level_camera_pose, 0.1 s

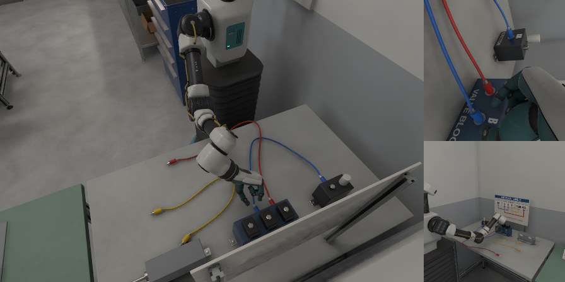R 116 748 319, 21 81 -55, 93 0 36, 16, tips 16 26 124, 15 70 125, 7 44 67, -10 40 61, -22 39 55. Base. Camera 1700, -2 80 61, 100 3 0
R529687330521581445593500536016t500500500i500500500m500500500r500500500l500500500 B500500500

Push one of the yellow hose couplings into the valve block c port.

R520683330510580441598500518016t499499500i500499500m500499506r500499502l500501502
